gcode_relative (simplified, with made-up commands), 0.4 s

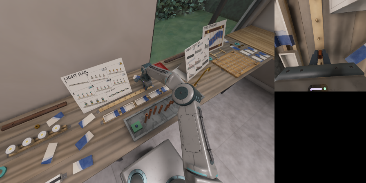R 286 643 23, 0 -1 -100, 0 100 -1, 15. Base. Head 60 54. Camera -40 214 717, 29 51 -81, 87 -50 0

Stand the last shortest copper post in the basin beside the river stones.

G91 G1 X1.3 Y-1.5 Z21.2 A0.0 B0.0 C0.0 S8.1
